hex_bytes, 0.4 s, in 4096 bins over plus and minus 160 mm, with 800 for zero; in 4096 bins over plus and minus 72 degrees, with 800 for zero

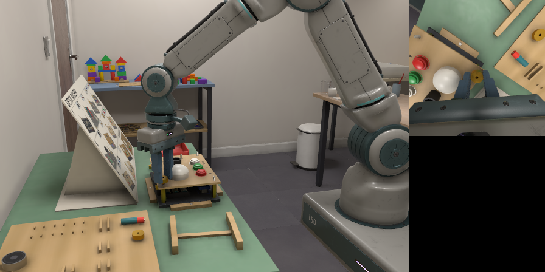R -96 343 820, 0 100 0, -60 0 -80, 23. Base. Camera 423, 0 29 96, 100 0 0

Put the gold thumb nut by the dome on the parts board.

84086C7267FD800A17FF7800800800
